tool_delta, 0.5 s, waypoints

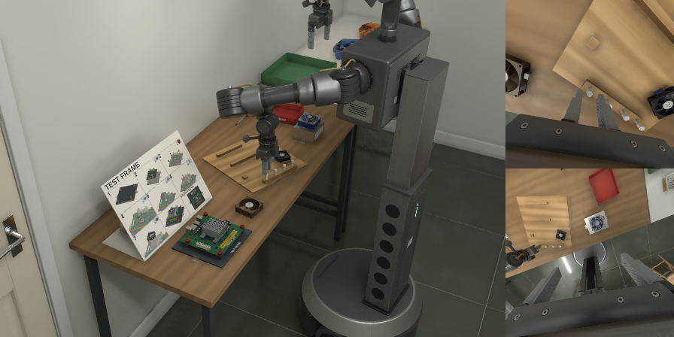R 272 910 2245, 0 100 0, 59 0 80, 110. L 64 1329 1942, 0 100 0, 42 0 91, 26. Base. Camera 1400, 0 56 83, 100 -1 0

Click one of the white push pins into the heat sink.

R500499500 L500500521501500500500 B500500500
